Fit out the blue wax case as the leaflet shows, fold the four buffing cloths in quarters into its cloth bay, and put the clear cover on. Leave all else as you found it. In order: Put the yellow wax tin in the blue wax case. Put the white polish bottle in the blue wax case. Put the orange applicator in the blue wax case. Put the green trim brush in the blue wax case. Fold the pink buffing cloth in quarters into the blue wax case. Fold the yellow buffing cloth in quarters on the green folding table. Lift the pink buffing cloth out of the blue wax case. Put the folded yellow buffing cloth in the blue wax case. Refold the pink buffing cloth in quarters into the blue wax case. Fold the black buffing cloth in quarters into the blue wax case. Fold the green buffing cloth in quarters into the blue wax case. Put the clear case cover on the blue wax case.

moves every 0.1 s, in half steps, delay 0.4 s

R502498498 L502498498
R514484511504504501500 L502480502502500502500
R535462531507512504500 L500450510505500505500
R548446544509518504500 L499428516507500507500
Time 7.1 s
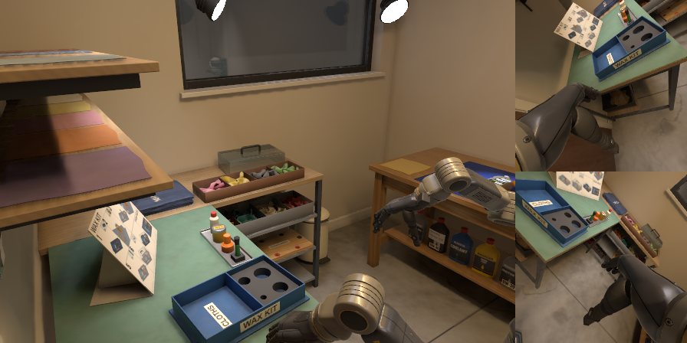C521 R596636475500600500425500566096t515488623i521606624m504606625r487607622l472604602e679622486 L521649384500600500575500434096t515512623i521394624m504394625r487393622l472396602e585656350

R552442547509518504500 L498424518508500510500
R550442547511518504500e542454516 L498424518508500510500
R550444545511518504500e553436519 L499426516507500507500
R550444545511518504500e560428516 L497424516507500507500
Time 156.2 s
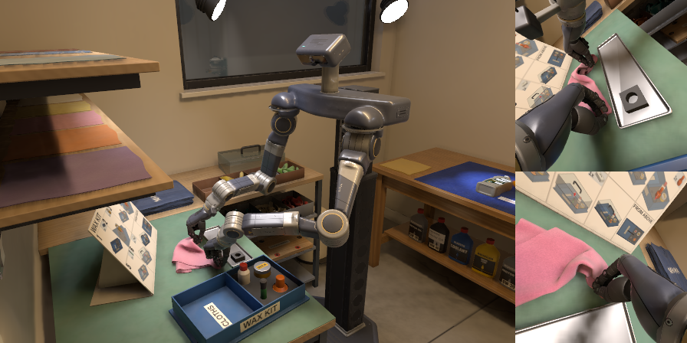C521 R435690562500600500400500503000t515542625i524548625m506548626r490541558l479541553e502656627 L463690522500600500566500425000t516457622i523442625m506446624r490457556l478458551e553633482

Ri495485492r499501499 Lt503478489r500499499
R502496500i494485493 L504498499m499510495
R502486500 L504488499t503478489i497514495e498490491
R502476500 L502478500t503478489
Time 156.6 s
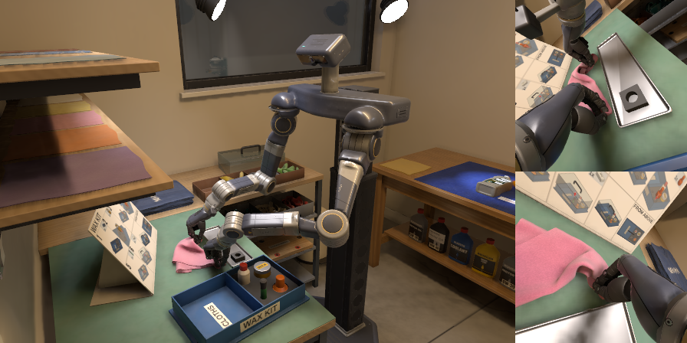C521 R435690562500600500400500503000t515544624i524547625m506546625r490542557l478541551e502656627 L463690521500600500566500425000t516455621i524444624m506449623r490458557l478459552e553633482

R502472500 L502472502i497514494
R502472500 L502472502t503477488m498511494
R502474500 L502472500i496514494
R502474500 L500472500t503477488
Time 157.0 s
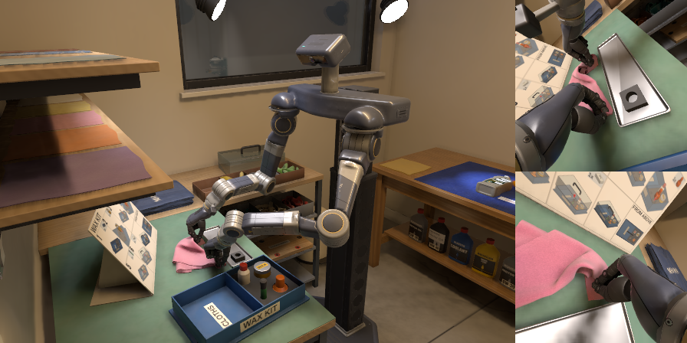C521 R435687562500600500400500503000t516545624i525547624m506546625r490543556l478541551e501656627 L463687521500600500566500425000t516454621i524446625m507449623r490457556l478458551e553632481

R502472502 L500472500m497512494
R502476500t499498501i499504501m500505501r500499503l501499502e481492502 L502476500
R502486500r500498505l501498505 L502486500t503476488
Rt500498500m499505501r500498507l501498506
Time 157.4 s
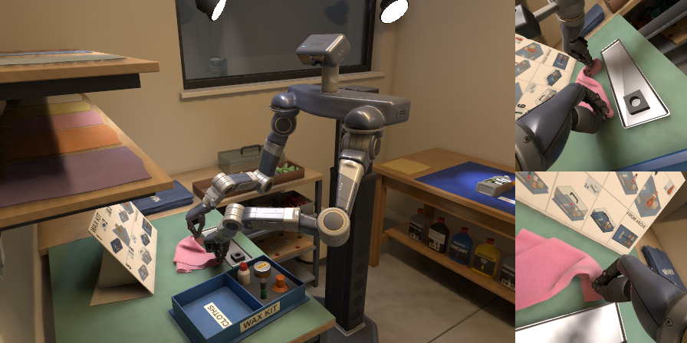C521 R435681562500600500400500503000t516545624i525547624m506546625r490543556l478541551e498655627 L463682521500600500566500425000t516454621i524446625m508448623r490457556l478458551e553630479

Rt501503498i499499499m499500499
R502500502t500501498m499500499r500500502 Li497515493m497513493
Rt501503498i500498499m500499499l500501500
Rt501503499r500500498l500501498
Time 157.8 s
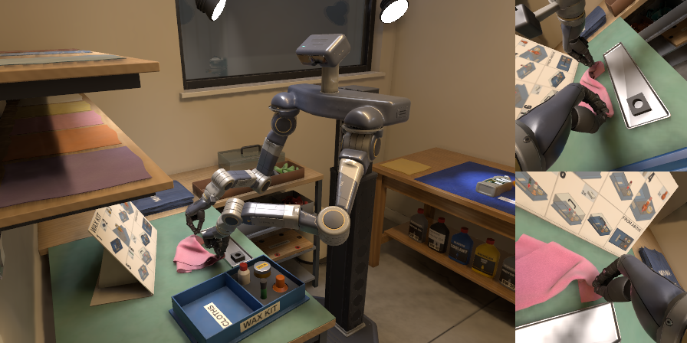C521 R435678562500600500400500503000t515543624i524551626m506550626r490541561l479539556e496654627 L463678521500600500566500425000t516453622i524446625m508448624r490457556l478458551e552629479

hold
Rr500500498
hold
R502498500t500502499
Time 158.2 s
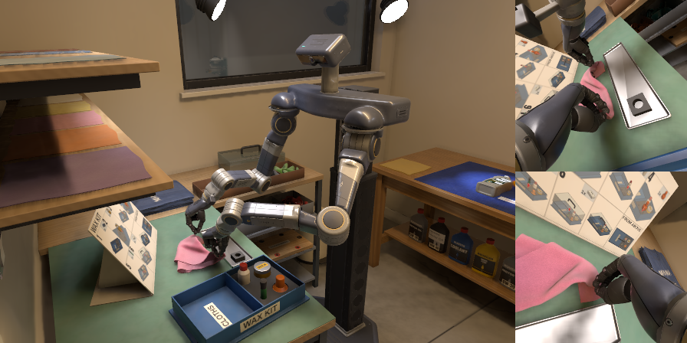C521 R435678562500600500400500503000t515544623i525551625m506550625r490541563l478540557e496654627 L463678521500600500566500425000t516452621i525447625m503450623r490457556l478458551e552629479

R500488500500496500500 L502488500500498500500
R500474500500492500500 L500474500500496500500
R498456502500490500500 L496458497500492500500
R496444501500486500500 L496446497500488500500e495476485
R496438499500484500500 L496438497500486500500e493472482
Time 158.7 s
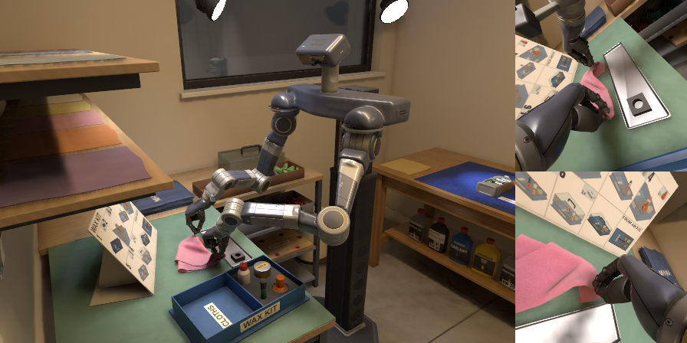C521 R435677562500600500400500501000t516544623i525551625m506550625r490541561l478540555e496654627 L463677521500600500567500426000t516452621i526447625m503450623r490457556l478458551e552629479

R498438502500484500500l501500499 L497436495500486500500e493472484
R498438502500484500500 L495436495500486500500
R496438501500484500500 L495438497500488500500
R496438499500484500500 L496440499500488500500
